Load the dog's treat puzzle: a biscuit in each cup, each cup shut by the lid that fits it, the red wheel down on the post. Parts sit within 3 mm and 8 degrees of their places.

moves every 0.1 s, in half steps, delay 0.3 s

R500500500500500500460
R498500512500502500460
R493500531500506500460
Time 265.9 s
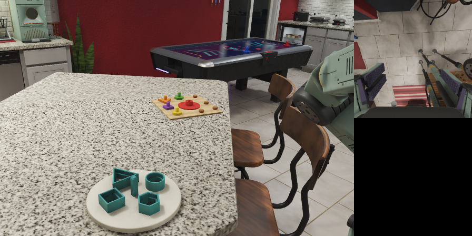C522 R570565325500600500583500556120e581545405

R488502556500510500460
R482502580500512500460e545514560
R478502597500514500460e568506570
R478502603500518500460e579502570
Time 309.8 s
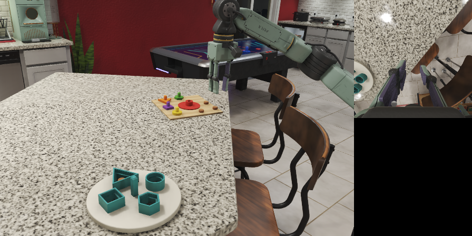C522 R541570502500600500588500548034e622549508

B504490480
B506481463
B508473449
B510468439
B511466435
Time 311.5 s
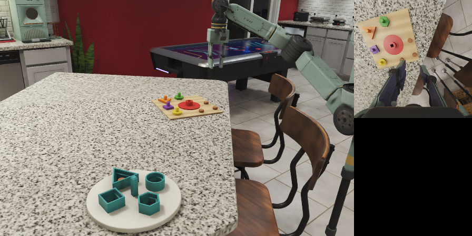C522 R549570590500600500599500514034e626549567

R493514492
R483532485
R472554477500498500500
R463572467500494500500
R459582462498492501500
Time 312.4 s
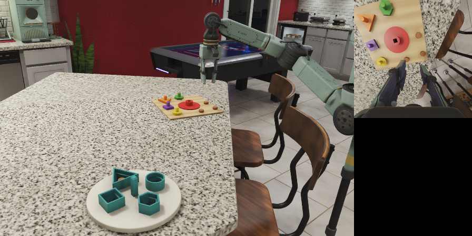C522 R539590581500600500598500519034e624558571

R493544492
R499522498
hold
hold
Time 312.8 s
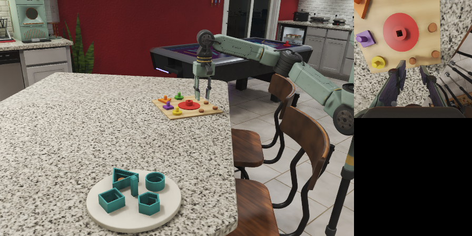C522 R534605577501600500597499523034e622565573

R500500500
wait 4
R500502500
hold
hold
hold
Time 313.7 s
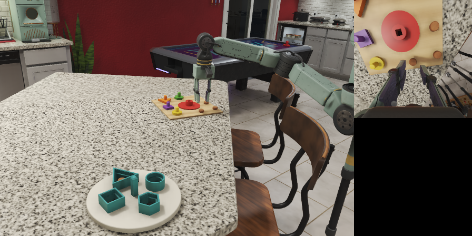C522 R534606577500600500597500523034e622565573

R500512500
R500524500
R500536500
R499540498
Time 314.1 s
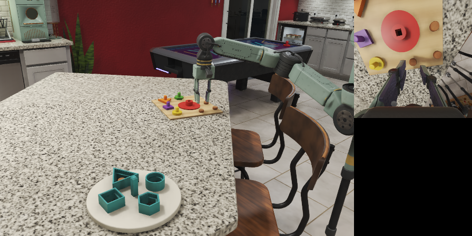C522 R535607577500600500597500523034e622566574

R501536497
R500526500
R501514502
hold
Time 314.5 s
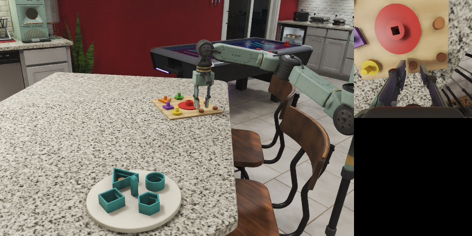C522 R535614577500600500597500522034e623569575

hold
R500500500500500500485
hold
hold
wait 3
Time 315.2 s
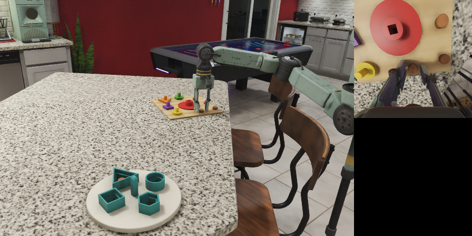C522 R535616577500600500597500523034e624570576

hold
hold
hold
hold
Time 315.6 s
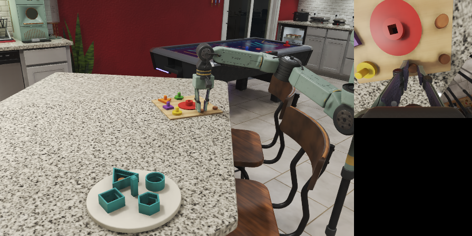C522 R535616577500600500597500523021e624570576

R500482500
R500462500
R500438500
R500420500
R499406498
R500404500
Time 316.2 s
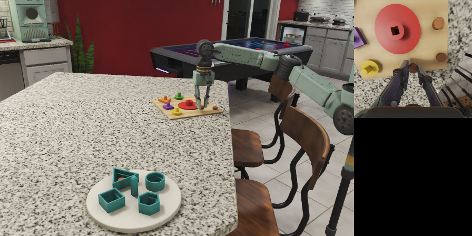C522 R535611577500600500597500522021e623569575

R503404501
R506406504
R518412519
R534420532
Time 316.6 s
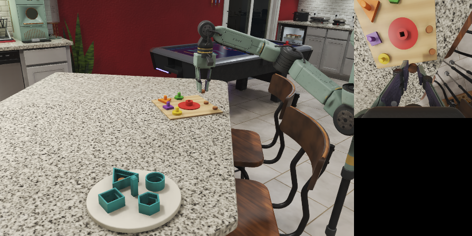C522 R535588577500600500597500523021e619558568

R547446544
R555468552
R545488544
R531496529
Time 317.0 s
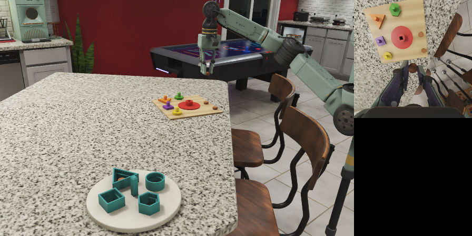C522 R541571583500600500597500523021e620550565

R514500514
hold
hold
hold
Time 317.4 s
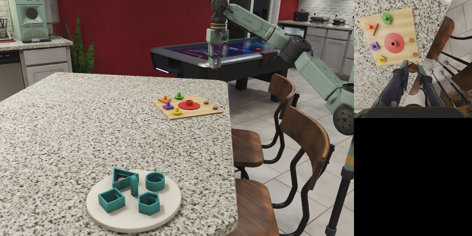C522 R549570590500600500597500523021e626549567

B499502504
B497508516
B493516532
B490524547
B488529558
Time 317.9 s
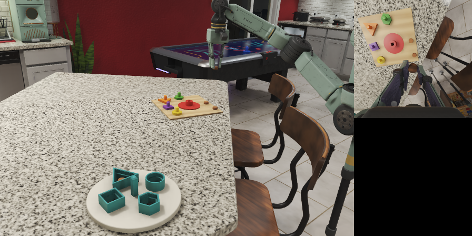C522 R548570589500600500597500523021e625550564

B486533565
B486532565
R503498501501500502500 B487530560
B489526551
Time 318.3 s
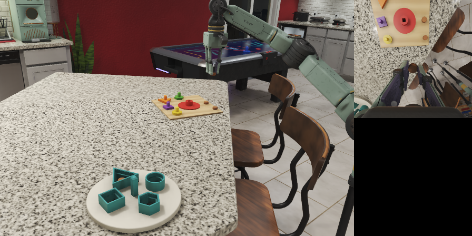C522 R541570551500600500593500538021e621550536

B491520540
B495511524
R499502503
hold
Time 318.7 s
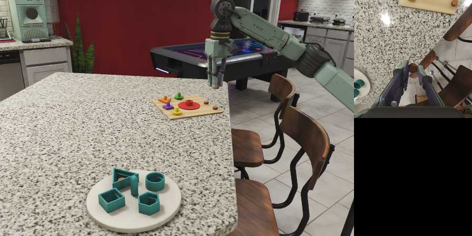C522 R541570512500600500586500552021e621549515

hold
hold
hold
hold
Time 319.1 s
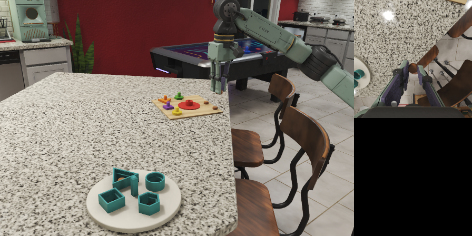C522 R541570502500600500583500555021e622549508

hold
B503502500
B510506500
B518511500
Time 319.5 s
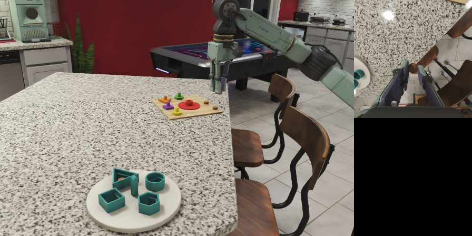C522 R541570502500600500583500555021e622549508

B527516500
B535521500
B541525499
B546528499
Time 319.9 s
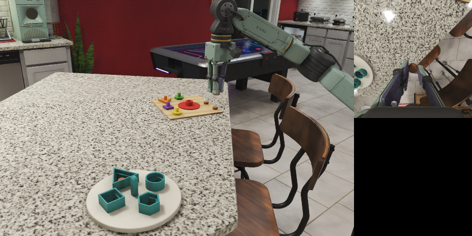C522 R536570496499600500583501555021e617550502

B551531500
B555533500
B558535499
B558536499
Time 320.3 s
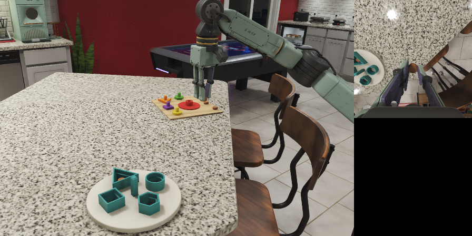C522 R522570478499600500584500555021e603550484

B558535500
B558535500
B555533500
B552532499
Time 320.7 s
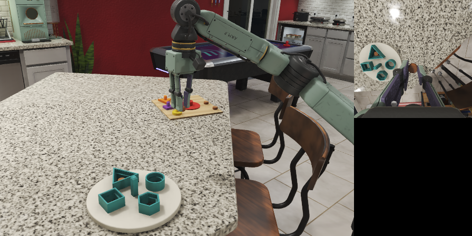C522 R504570455500600500584500555021e585550460

B547529499
B541525500
B534521500
B527516500
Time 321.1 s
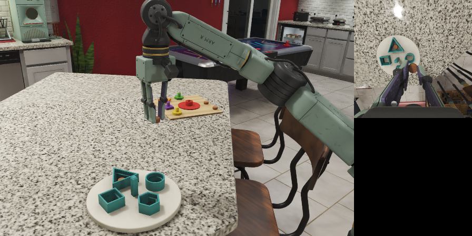C522 R488570434500600500584500555021e569549439

B520512500
B512507500
hold
hold
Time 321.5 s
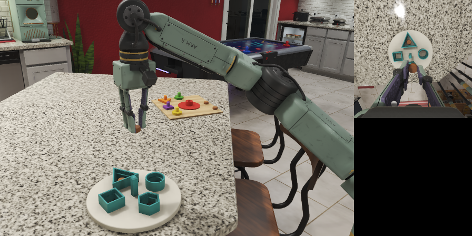C522 R480570423500600500584500555021e561549429

R509510507 B500500500
R514528509
R524546516
R530558522
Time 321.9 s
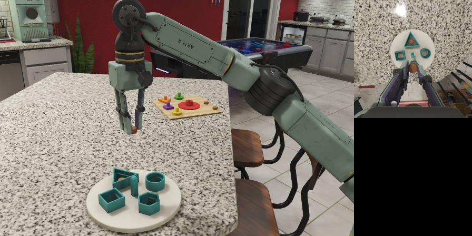C522 R479571422500600500584500555021e560550428

R537570528
R536574527
R534572525
R530566521
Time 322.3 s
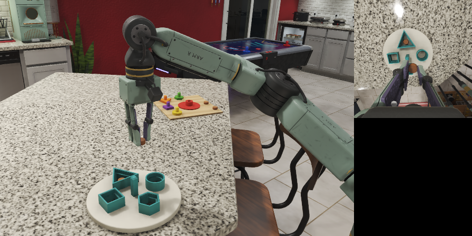C522 R485583426499600501584500555021e568556439

R520550513
R512536508
hold
R501504502
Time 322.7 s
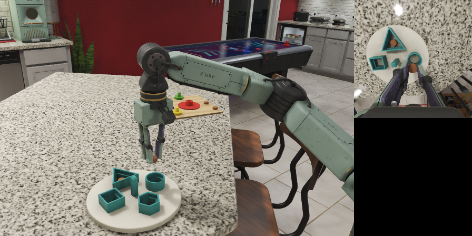C522 R491597431499600500584500555021e576562447

hold
hold
R499510498
R499520498499500498500
R499526498
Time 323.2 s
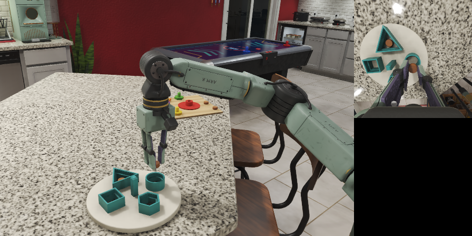C522 R492599431500600500584500555021e577564448

R499528498
R500524500
R500520500
R500518500
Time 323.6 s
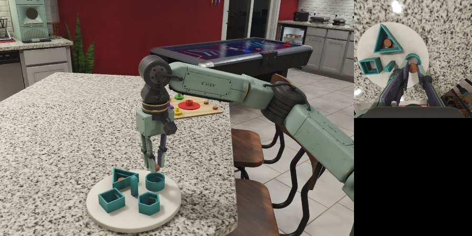C522 R491604431500600500584500555021e577566449

R500516500
hold
R500502500
hold
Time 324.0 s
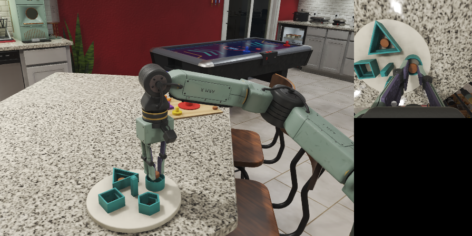C522 R492608431500600500584500555021e577568450

hold
R500500500500500500507
hold
hold
hold
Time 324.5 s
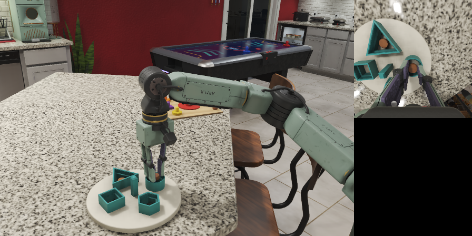C522 R491609431500600500584500555021e577568450

hold
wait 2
R500482500
R500462500501500502500
R500438500
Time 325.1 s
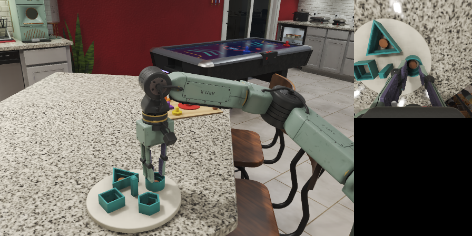C522 R492609431500600500584500555028e577568450

R500420500500500500506
R500408500
R497404499
R487408490e465472465
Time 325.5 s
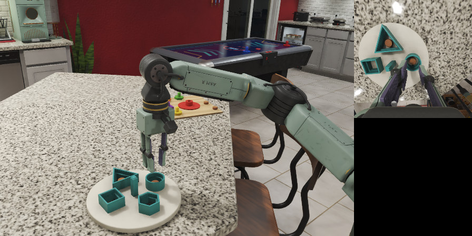C522 R492599431500600500584500555028e577565449

R479422485e457478461
R485458489e473486474
hold
hold
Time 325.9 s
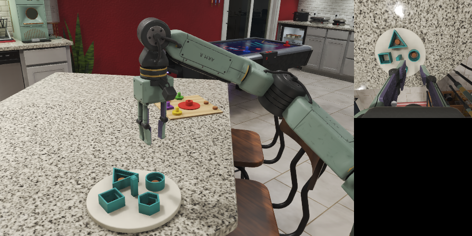C522 R490578429500600500584501555034e572556442

hold
hold
B496498500
B488493500
R501498502 B479488500
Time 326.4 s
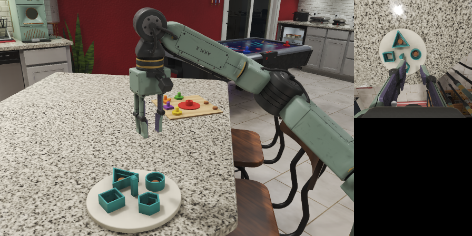C522 R489575429500600500584500555034e569554439

B471483501
B465479501
B459475501
B453472501
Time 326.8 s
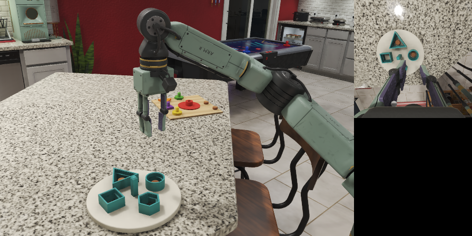C522 R493575434500600500584500555034e574554446

B447470501
B444468501
B442466501
B440465501
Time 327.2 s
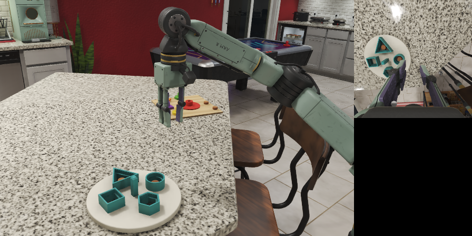C522 R506575451500600500584500555034e589554464

B440465501
B443466501
B444467501
B449470501
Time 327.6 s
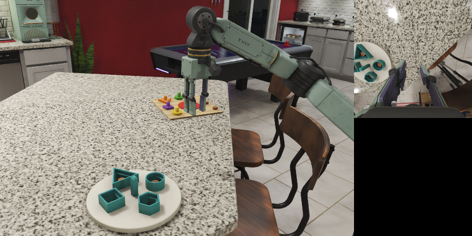C522 R525575473500600500583500555034e607554486

B452472501
B458476501
B465480501
B473484501
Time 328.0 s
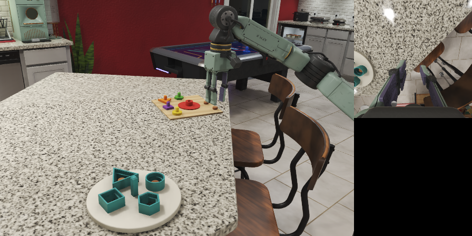C522 R542575494500600500583500555034e623554507

B480488500
B487492500
hold
hold
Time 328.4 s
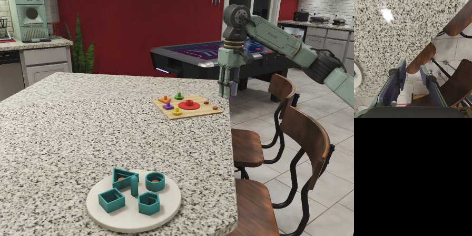C522 R552575506500600500583500556034e632554518

hold
hold
hold
B500499498
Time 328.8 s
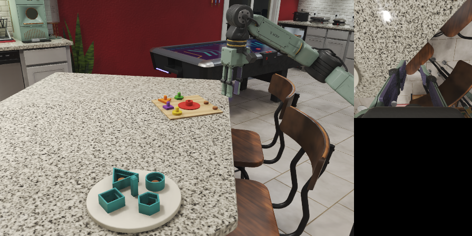C522 R553575508500600500583500556034e633554519

B502494489
B506486474
B509477458
B510471445
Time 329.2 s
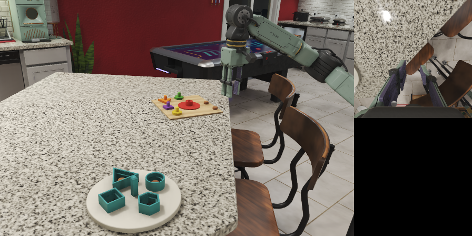C522 R553575509500600500583500555034e633554521

B511467438
B512466435
B512466437
B511470443
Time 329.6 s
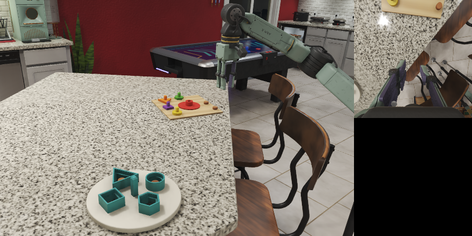C522 R552575542500600500590500543034e633554545

B508476455
B505484470
B503493486
hold
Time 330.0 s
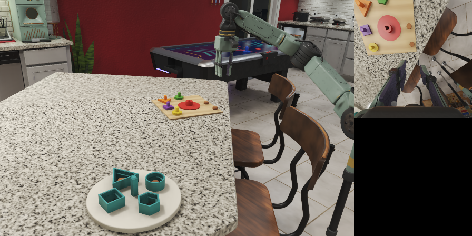C522 R558575586500600500596500526034e638554572

hold
hold
hold
hold
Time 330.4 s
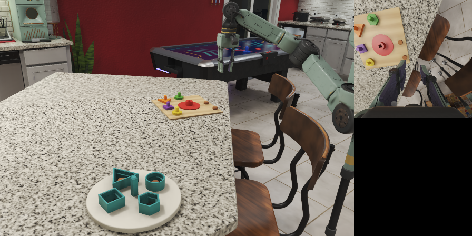C522 R561575595500600500597500523034e639554576

hold
R493518494
R483540490
R474566482
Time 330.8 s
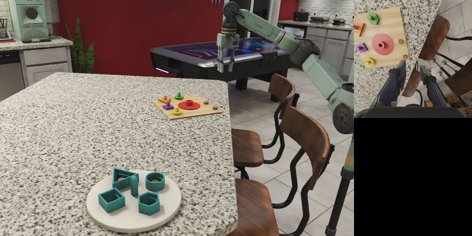C522 R560575594500600500597500523034e639554576

R467586476
R469596476
R473592481
R482574488
